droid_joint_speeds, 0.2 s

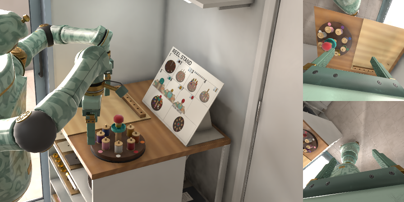R joints 130 43 -93 114 -101 121 -149, 376 -168 366, 0 0 -100, 0 -100 0, 110. L joints 79 80 -62 120 139 -127 -71, 375 384 225, 0 0 -100, -40 92 0, 110. Torso joints 353. Base. Camera 453 -1327 1086, 6 88 -47, 100 -5 5

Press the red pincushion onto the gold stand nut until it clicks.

done
